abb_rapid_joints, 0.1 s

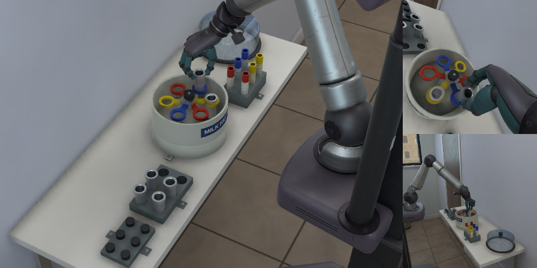R joints 17 34 -7 99 -125 -49 71, 546 -80 180, 0 -1 -100, 67 74 0, 27, tips 15 26 124, 24 67 125, 6 68 125, -10 43 56, -22 42 51. Torso joints 717. Base. Camera -320 1060 1365, 43 -56 -71, -80 -60 0
MoveAbsJ [17.0,33.9,-7.1,98.6,-124.6,-48.6,71.1], vmax, fine, tool0;
g_MoveTo 26.8;
Set_thumb [15.3,25.5,124.0];
Set_index [24.0,66.8,125.0];
Set_middle [6.3,67.9,125.1];
Set_ring [-10.0,43.2,55.8];
Set_little [-21.9,42.0,50.6];
Set_torso [716.9];
Set_base [0.0,0.0,0.0];

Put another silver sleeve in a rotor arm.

MoveAbsJ [18.1,38.0,-5.7,99.2,-121.2,-45.5,66.0], vmax, fine, tool0;
g_MoveTo 12.4;
Set_thumb [17.0,42.3,119.3];
Set_index [22.7,59.2,123.1];
Set_middle [6.0,59.5,122.3];
Set_ring [-10.2,43.4,55.6];
Set_little [-21.5,42.0,50.6];
